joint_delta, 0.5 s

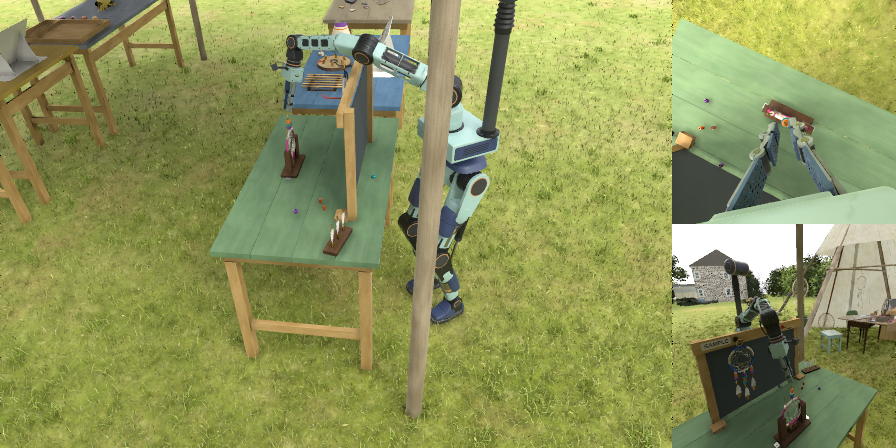R joints 35 61 -36 45 46 75 108, 550 -490 324, 26 4 -96, 15 -99 0, 19. Torso joints 419. Base. Camera 1149 1632 1360, -28 -73 -62, -92 39 -5

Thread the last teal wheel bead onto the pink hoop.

R499499500502500499499500 B502519500
